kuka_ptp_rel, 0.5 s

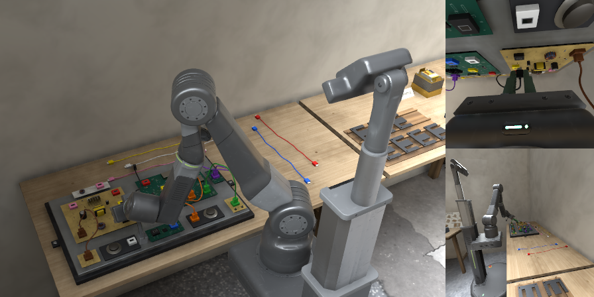R joints -63 42 117 -96 42 -29, 396 352 94, 74 -1 -67, 0 100 -2, 15. Torso joints 444. Base. Camera -741 671 1206, 69 -39 -61, -48 -88 2

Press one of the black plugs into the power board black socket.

PTP_REL {A1 0.41, A2 2.08, A3 -0.49, A4 -1.35, A5 -0.27, A6 0.66}
GRIP(0.0)
